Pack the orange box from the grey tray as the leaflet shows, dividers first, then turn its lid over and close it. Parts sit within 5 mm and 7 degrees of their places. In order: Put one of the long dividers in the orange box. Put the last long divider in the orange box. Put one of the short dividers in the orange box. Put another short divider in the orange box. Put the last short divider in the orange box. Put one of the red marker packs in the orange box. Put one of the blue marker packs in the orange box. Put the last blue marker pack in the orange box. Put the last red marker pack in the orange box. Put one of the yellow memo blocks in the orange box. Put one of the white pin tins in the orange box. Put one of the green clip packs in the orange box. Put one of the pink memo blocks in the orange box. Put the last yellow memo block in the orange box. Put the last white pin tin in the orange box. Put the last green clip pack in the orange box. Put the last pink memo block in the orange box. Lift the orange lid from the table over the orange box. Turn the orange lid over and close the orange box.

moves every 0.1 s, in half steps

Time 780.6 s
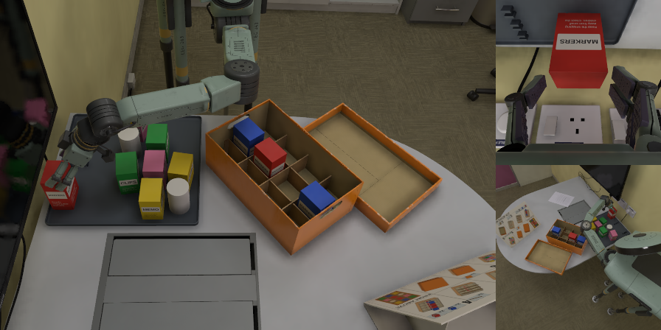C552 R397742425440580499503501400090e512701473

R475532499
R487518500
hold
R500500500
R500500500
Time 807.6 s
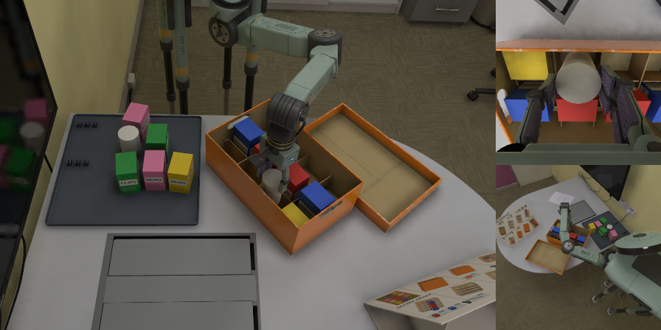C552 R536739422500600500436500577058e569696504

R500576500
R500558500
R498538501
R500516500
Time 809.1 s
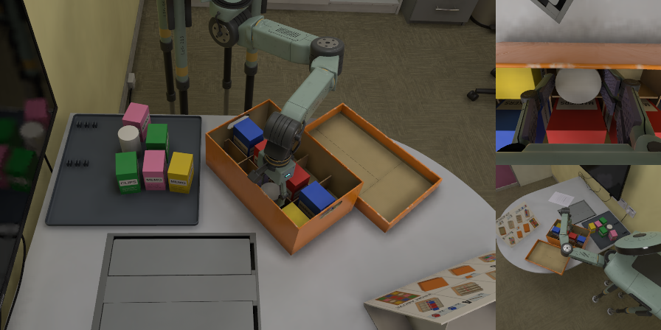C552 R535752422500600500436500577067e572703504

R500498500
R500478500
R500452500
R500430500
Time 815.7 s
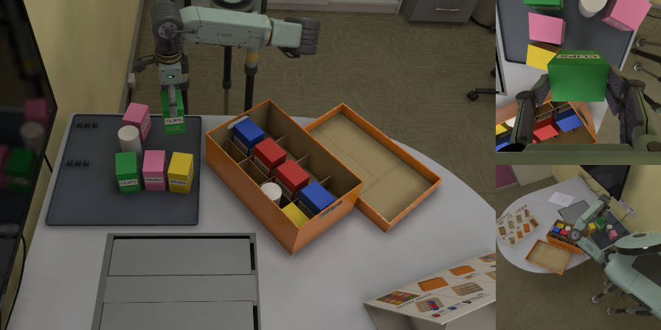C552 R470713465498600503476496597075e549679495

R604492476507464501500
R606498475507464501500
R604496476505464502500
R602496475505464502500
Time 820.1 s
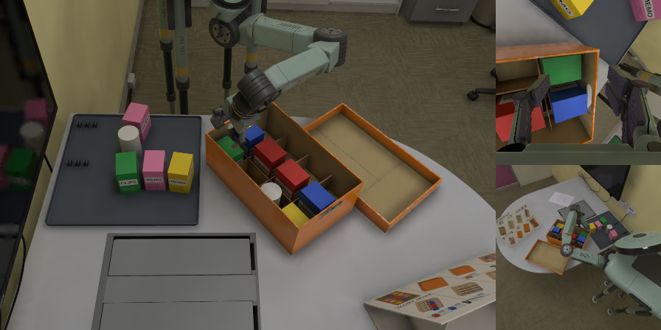C552 R504730457476592530445461574080e573696508

R431458483486524494500
R416488480482528491500
R413510479480530492500
R410522478480532492500
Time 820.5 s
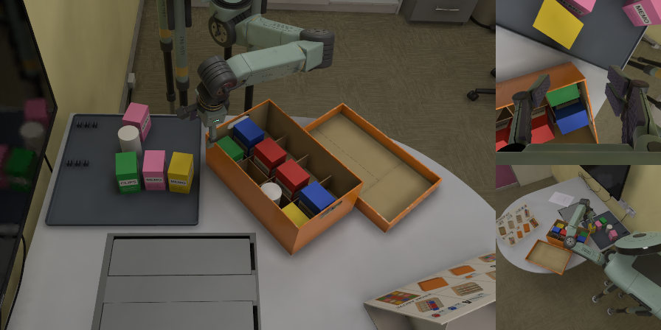C552 R486728453487597522460474588080e562691498

R410526476478532493500
R410524476478532493500
R409524479478532493500
R410524478479530495500
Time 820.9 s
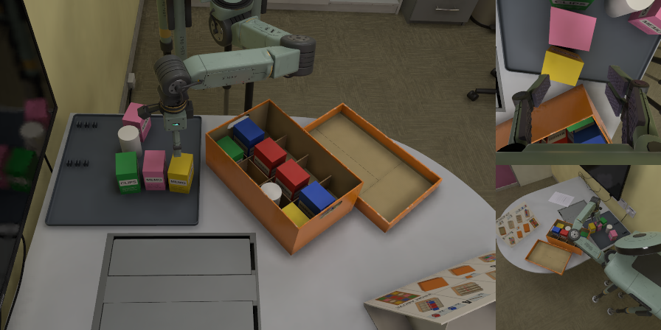C552 R470732448495599512478488597080e548690488

R416522480481528494500e434506462
R435518483484522495500e446510469
R453512488489516496500e463506481
R477506494493510499500
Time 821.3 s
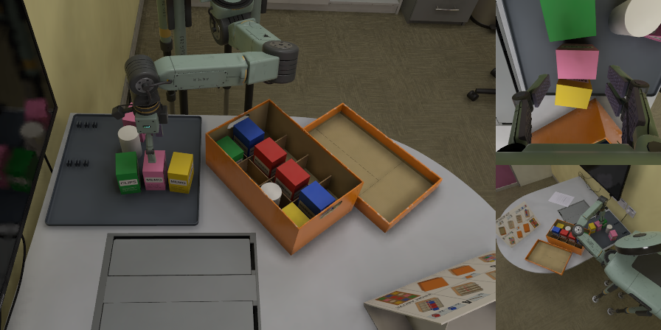C552 R455736445500600501495499600080e536691482

R492502497
hold
hold
R500526500501500502510
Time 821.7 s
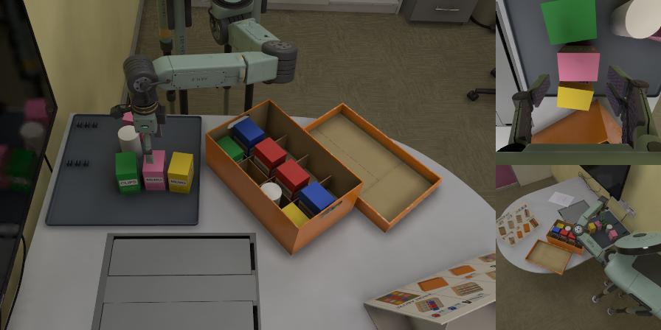C552 R454736445500600500496500600080e535691482

R500552500
R500566500
R500562500
R500554500
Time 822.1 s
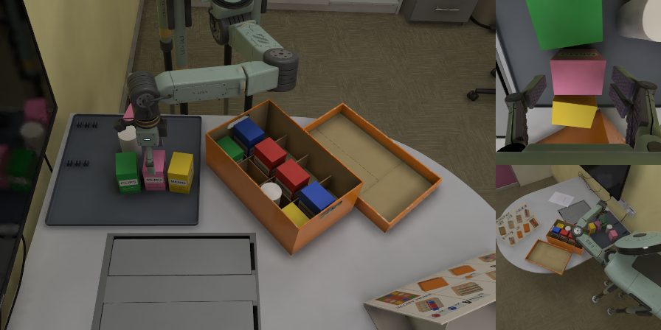C552 R454750445500600500496500600090e537696480

R499542498
R500524500
hold
hold
hold
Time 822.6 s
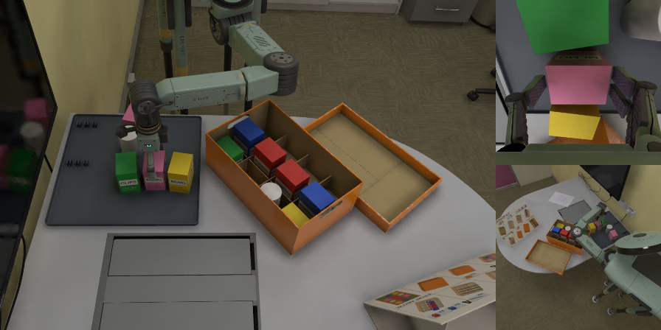C552 R454754444500600500496500600090e538699480

R500498500500500500482
hold
R500500500
hold
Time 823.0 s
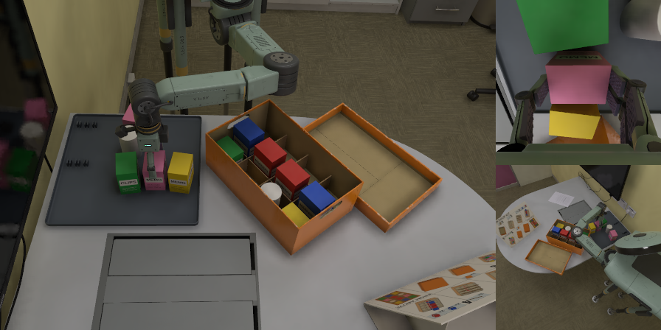C552 R454754445500600500496500600076e538699480

hold
hold
R500500500500500500495
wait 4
R500474500
R500444500
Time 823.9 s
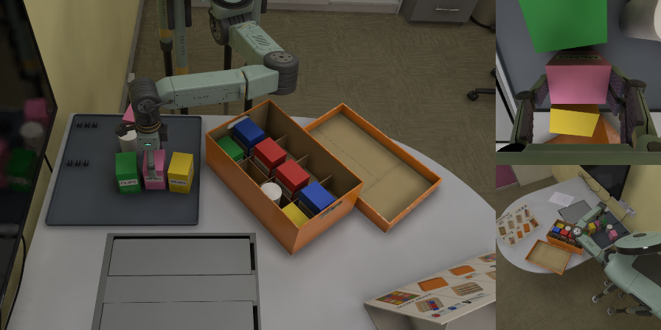C552 R455751444500600500496500600076e538698480

R500418500
R500410500
R502406499500498500500
R506408499
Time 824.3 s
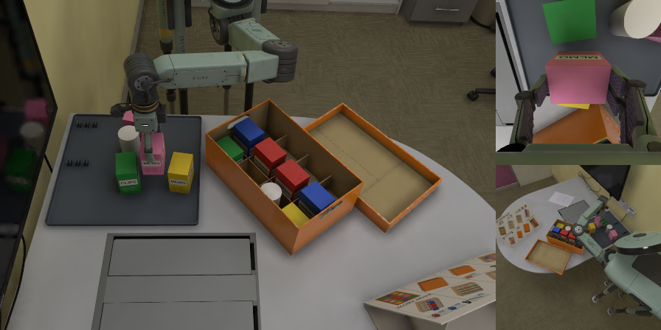C552 R455732444499600500495500600076e536690482

R522412500500494500500
R544420498500488500500
R570436496500480500500
R590458492502474499500
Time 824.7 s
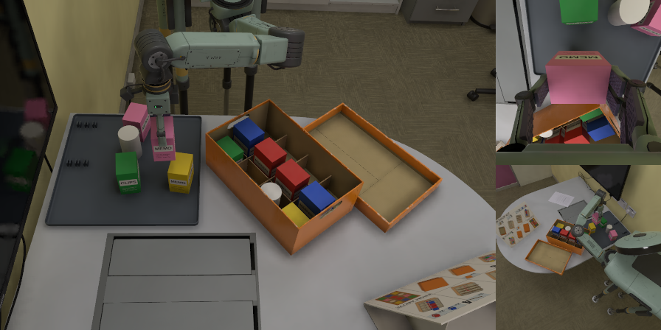C552 R465717444499600500485500599076e539682487

R604480492502472499500
R608492492502470499500
R609498494500470500500
R611498493500468500500
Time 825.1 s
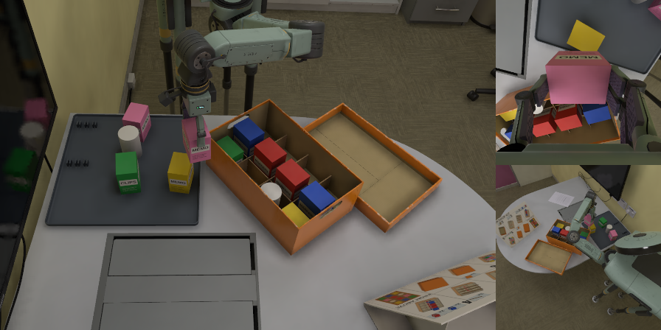C552 R488716442499600500464499593076e553682496

R611498493502468499500
R606498493502470499500
R605498491502472499500
R604496492500472500500
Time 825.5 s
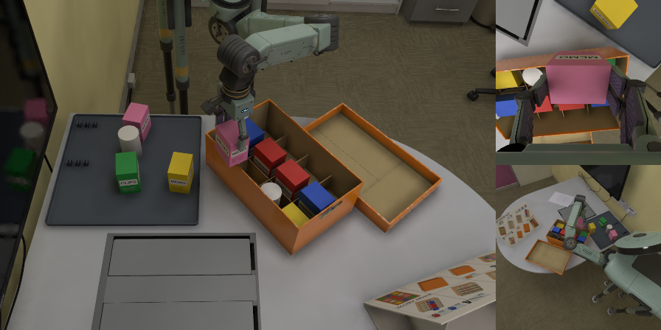C552 R511716441499600501445498583076e564683505

R580498495500478500500
R555498497499484498500
R529498499501492497500
hold
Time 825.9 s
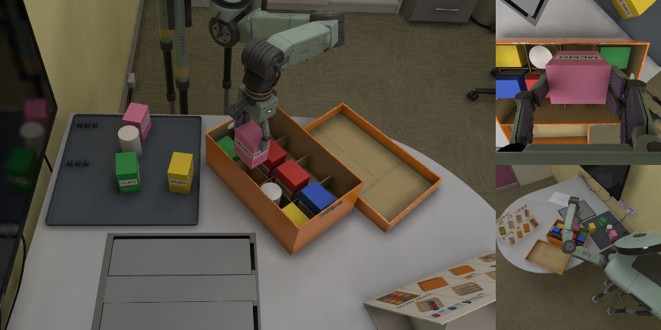C552 R521716440499600501437498577076e569683510

R500498500500500500500
hold
R498502501
R498526501
R500556500
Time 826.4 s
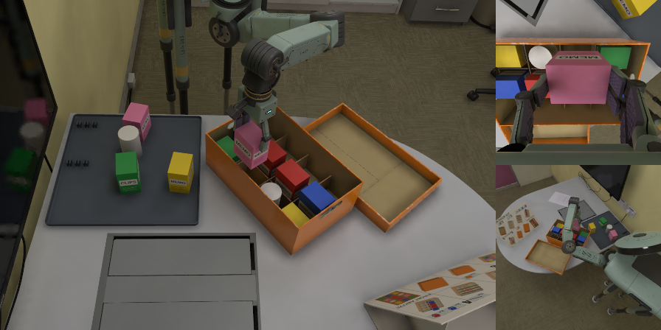C552 R520717440499600501437499577076e570684511

R502582499
R502590499
R501592502
R499588503
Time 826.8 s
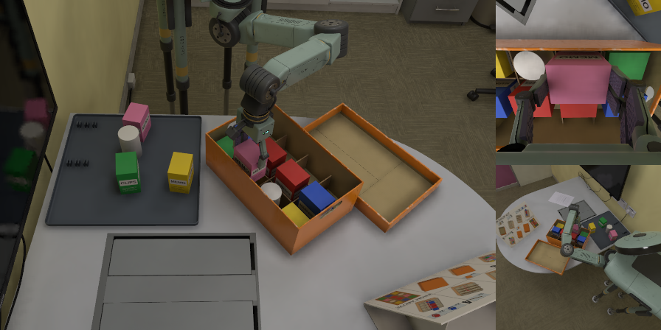C552 R521736440499600501437498577076e574693511

R500584500
R500576500
R500556500
R498534501e506526499
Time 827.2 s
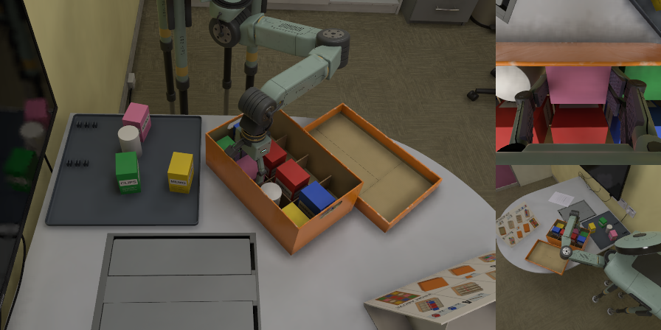C552 R521752440499600501437498578076e576700511

R500516500e504518500
Re500502500
hold
hold
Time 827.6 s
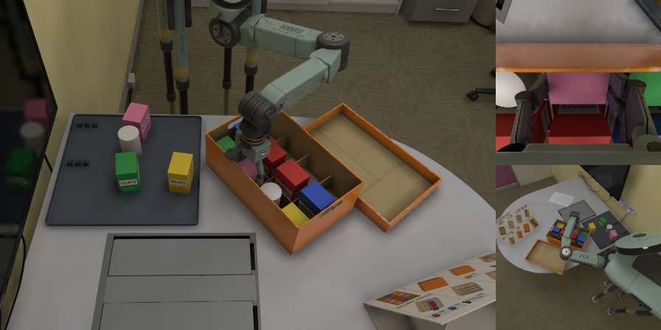C552 R521754440499600501437499578076e576702511

R500500500500500500510
R500500500500500500504
hold
hold
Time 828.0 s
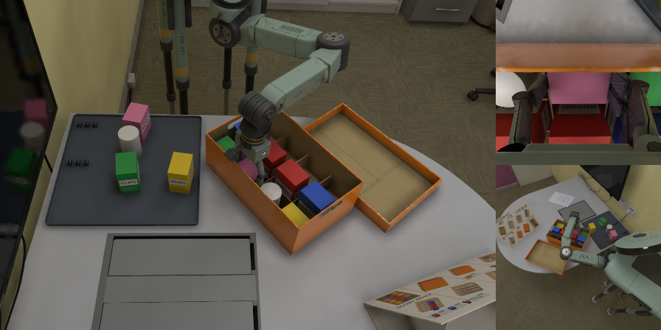C552 R521754440499600501437499578080e576702511

R500496500
R500474500
R500446500
R498426501
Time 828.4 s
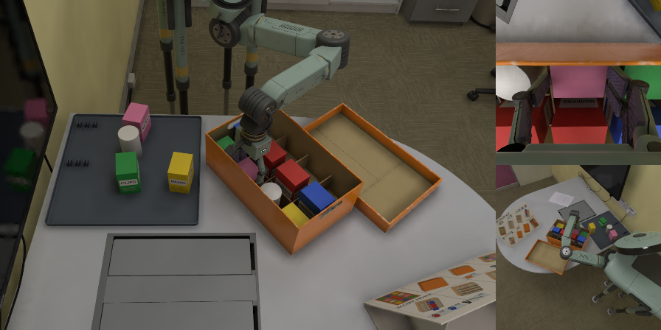C552 R521748440499600501437499578080e576699511

R496422502
R489418501500506500500
R476418501500512500500
R452438502500522500500
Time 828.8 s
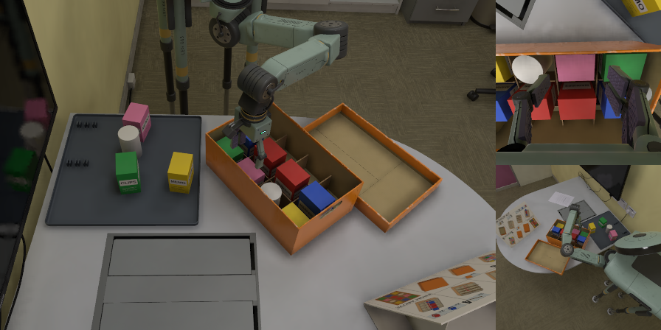C552 R518731440499600501440499580080e572691510

R433468505500532500500
R421494504499538498500
R421512504499538498500
R418520506500540500500
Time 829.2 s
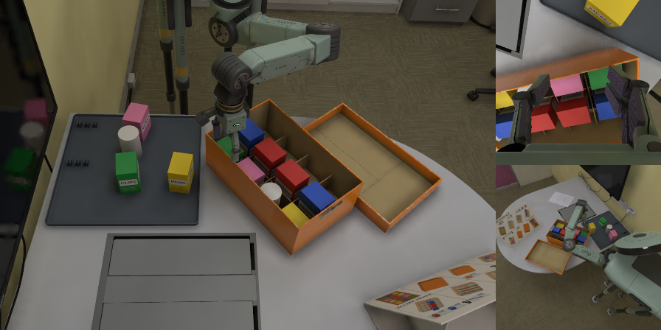C552 R503728441500600501462499592080e565689503

R420522507500538500500
R420522505500538500500
R421522504498538501500
R421520504498538501500
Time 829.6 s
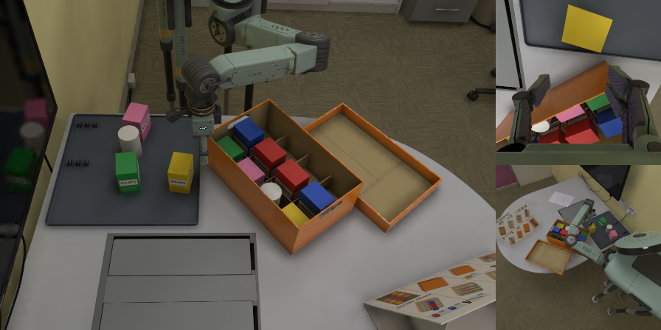C552 R487733442500600501489499599080e558692494

R424520505498536501500
R442514505500528500500
R459512503500520500500
R479506502
